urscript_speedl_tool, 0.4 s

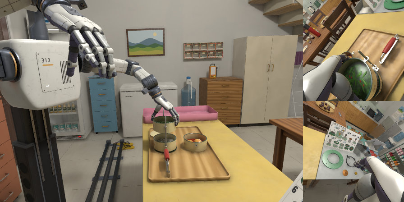R -136 27 419, 0 100 0, 90 0 -44, 96, tips 15 -12 123, 21 106 124, 4 106 125, -13 107 122, -28 104 102. L 52 341 966, -12 99 4, -92 -13 37, 96, tips 15 16 121, 21 -115 117, 5 -116 120, -13 -113 118, -28 -109 99. Base. Camera 503, -1 23 97, 100 4 0

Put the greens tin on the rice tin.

speedl(in_tool([0.000, 0.000, 0.000, 0.00, 0.00, 0.00]), a=5) # right
rq_move(0) # right
set_thumb([0.000, 0.000, 0.000]) # right
set_index([0.000, 0.000, 0.000]) # right
set_middle([0.000, 0.000, 0.000]) # right
set_ring([0.000, 0.000, 0.000]) # right
set_little([0.000, 0.000, 0.000]) # right
speedl(in_tool([0.000, -0.011, 0.093, 0.00, 0.00, 0.00]), a=5) # left
rq_move(0) # left
set_thumb([0.000, 0.003, 0.002]) # left
set_index([0.000, 0.000, 0.000]) # left
set_middle([0.000, 0.000, 0.000]) # left
set_ring([-0.002, 0.003, 0.000]) # left
set_little([0.000, 0.000, 0.000]) # left
set_base([0.000, 0.000, 0.000])
